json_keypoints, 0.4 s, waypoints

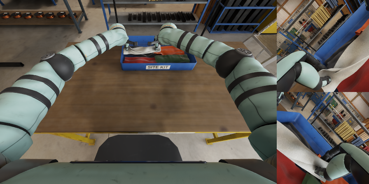R 697 -111 118, 14 3 -99, 99 5 14, 3, tips 13 33 104, 18 47 105, 3 51 105. L 695 71 116, 13 -4 -99, -99 1 -13, 9, tips 12 -31 103, 17 -45 106, 4 -61 104. Base. Head 0 55. Camera 101 0 558, 52 0 -86, 0 -100 0
{"right": {"points": [680.5, -114.5, 236.8, 685.1, -111.3, 116.4, 708.4, -110.3, 119.6], "thumb": [13.2, 32.7, 103.6], "index": [17.8, 47.0, 105.5], "middle": [3.4, 50.6, 104.6]}, "left": {"points": [679.0, 76.6, 235.1, 680.4, 71.6, 114.3, 709.4, 71.4, 118.2], "thumb": [12.4, -31.2, 103.2], "index": [17.5, -44.8, 105.5], "middle": [3.6, -61.2, 104.1]}, "base": [0.0, 0.0, 0.000], "head": [0.000, 0.959]}

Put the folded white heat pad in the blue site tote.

{"right": {"points": [697.8, -114.4, 191.5, 709.7, -111.1, 71.7, 729.3, -110.3, 75.4], "thumb": [14.3, 47.1, 97.9], "index": [16.9, 35.5, 100.8], "middle": [3.6, 47.2, 103.2]}, "left": {"points": [697.2, 77.9, 190.0, 708.5, 72.7, 70.2, 728.2, 72.6, 73.8], "thumb": [14.3, -43.6, 98.6], "index": [16.2, -32.7, 100.5]}}
